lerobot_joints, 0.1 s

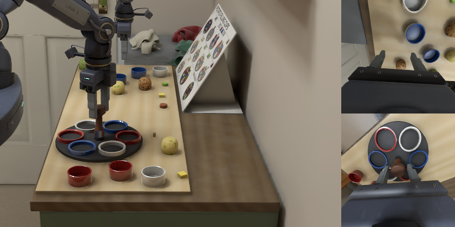R joints 5 30 21 109 -37 55 -115, 428 -157 107, 0 0 -100, 45 89 -1, 50. L joints 21 33 -6 84 -18 56 -17, 480 436 86, 0 0 -100, -1 -100 0, 72. Torso joints 528. Base. Camera 532 -1518 682, 6 92 -39, 100 -5 3
{"right_j1.pos": 5.1, "right_j2.pos": 29.6, "right_j3.pos": 20.9, "right_j4.pos": 108.6, "right_j5.pos": -37.3, "right_j6.pos": 55.2, "right_j7.pos": -114.6, "right_grip.pos": 46, "left_j1.pos": 21.0, "left_j2.pos": 32.7, "left_j3.pos": -6.0, "left_j4.pos": 83.7, "left_j5.pos": -17.9, "left_j6.pos": 55.9, "left_j7.pos": -17.3, "left_grip.pos": 65, "t1.pos": 528.3, "forward.pos": 0.0, "left.pos": 0.0, "turn_left.pos": 0.0}

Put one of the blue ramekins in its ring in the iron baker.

{"right_j1.pos": 10.0, "right_j2.pos": 30.5, "right_j3.pos": 26.9, "right_j4.pos": 108.6, "right_j5.pos": -40.0, "right_j6.pos": 56.3, "right_j7.pos": -140.7, "right_grip.pos": 46, "left_j1.pos": 21.0, "left_j2.pos": 32.7, "left_j3.pos": -6.0, "left_j4.pos": 83.7, "left_j5.pos": -17.9, "left_j6.pos": 55.9, "left_j7.pos": -17.3, "left_grip.pos": 65, "t1.pos": 528.3, "forward.pos": 0.0, "left.pos": 0.1, "turn_left.pos": 0.0}
